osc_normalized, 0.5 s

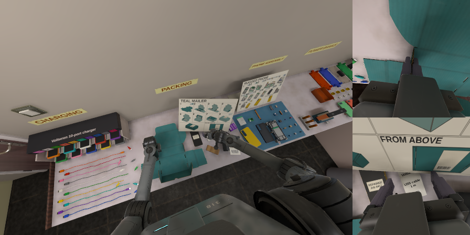R 336 -356 892, 37 -5 -93, -13 -99 0, 94. L 331 96 891, -27 1 -96, -13 -99 3, 7. Base. Head -20 69. Camera 213 -19 1847, 34 -12 -93, -34 -94 0

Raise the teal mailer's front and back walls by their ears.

[0.213, -0.018, 0.001, 0.003, -0.004, 0.028, -1.00, 0.000, 0.000, 0.000, 0.000, 0.000, 0.000, 1.00, 0.000, 0.000, 0.000, 0.000, 0.000]
